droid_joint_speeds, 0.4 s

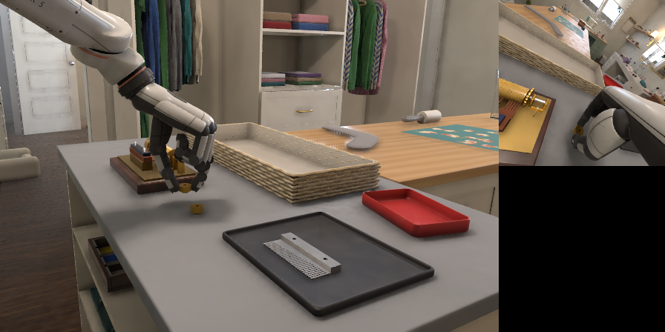R joints 8 1 113 -54 57 60, 578 -162 41, 0 1 -100, 49 -87 -1, 7, tips 22 46 176, 23 85 177, 9 64 89, -14 61 79, -31 59 72. Torso joints 369. Camera -135 -503 287, 92 28 -26, 29 -96 2

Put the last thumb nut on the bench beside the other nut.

[-0.01, 0.05, 0.05, -0.08, -0.01, 0.18, 1.00, -0.001, -0.013, 0.004, -0.002, 0.015, 0.005, 0.000, 0.000, 0.000, 0.000, 0.000, 0.000, 0.000, 0.000, 0.000, 0.000]
